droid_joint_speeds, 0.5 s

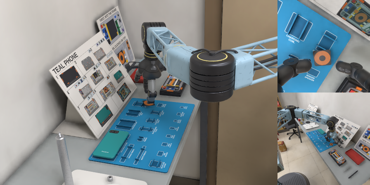R joints -53 88 -88 115 96 82 3, 688 -25 37, 14 -2 -99, 40 -91 8, 47, tips 0 -36 158, 30 124 157, 0 34 160, -30 125 157. Torso joints 539. Camera 318 1273 759, 27 -85 -46, -96 -27 -7

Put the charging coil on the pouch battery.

[0.02, 0.01, 0.06, -0.02, 0.02, -0.01, -0.02, 0.69, 0.000, 0.000, 0.000, 0.000, 0.000, 0.000, 0.000, 0.000, 0.000, 0.000, 0.000, 0.000, 0.000]
